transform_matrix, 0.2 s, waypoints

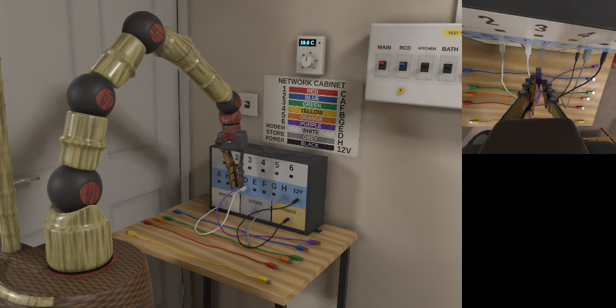R 632 -111 173, 7 -10 -99, 5 -99 10, 13. Camera -710 -880 678, 83 49 -25, 51 -86 1
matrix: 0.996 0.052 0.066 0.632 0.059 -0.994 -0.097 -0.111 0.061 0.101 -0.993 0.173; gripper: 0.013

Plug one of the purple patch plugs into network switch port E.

matrix: 0.996 -0.062 0.065 0.671 -0.054 -0.993 -0.108 -0.124 0.071 0.104 -0.992 0.141; gripper: 0.000
